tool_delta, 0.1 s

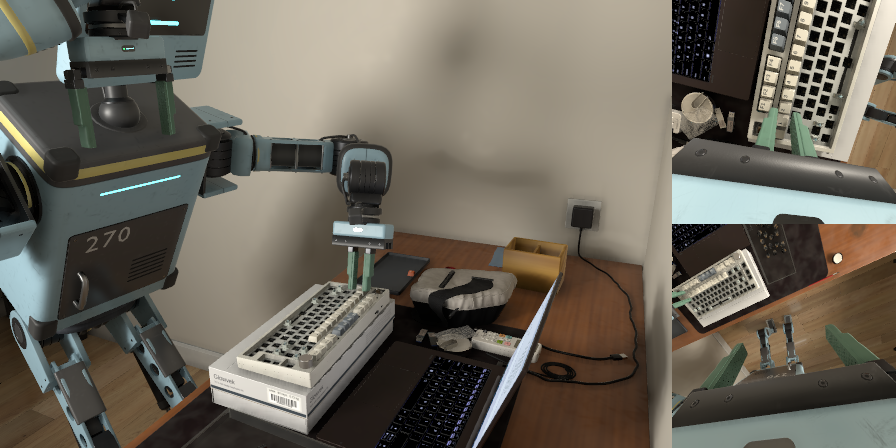R -281 103 737, 1 100 0, -61 0 -79, 110. L 35 445 977, -9 95 -30, -89 6 45, 19. Base. Camera 1319, -1 31 95, 100 2 0

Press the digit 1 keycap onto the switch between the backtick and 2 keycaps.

R500500500 L500500498 B500500500
